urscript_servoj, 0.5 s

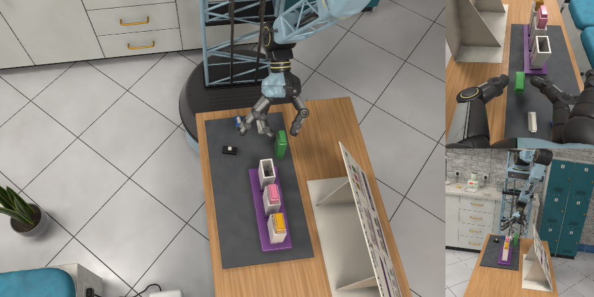R joints -20 76 -7 135 8 -76 106, 557 50 135, 74 0 -68, 0 -100 0, 42, tips 0 -33 175, 30 124 157, 0 32 178, -30 123 158. Torso joints 780. Camera 1148 -178 1229, -45 3 -89, 9 100 -1
servoj([-0.3417, 1.3329, -0.1273, 2.3535, 0.1479, -1.3337, 1.8445])
rq_move(184)
set_thumb([0.000, -0.033, 0.175])
set_index([0.030, 0.124, 0.157])
set_middle([0.000, 0.032, 0.178])
set_ring([-0.030, 0.123, 0.158])
set_torso([0.780])

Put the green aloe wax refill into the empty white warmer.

servoj([-0.3415, 1.3830, -0.1269, 2.3004, 0.1515, -1.3282, 1.8475])
set_thumb([0.000, -0.034, 0.175])
set_ring([-0.030, 0.125, 0.157])
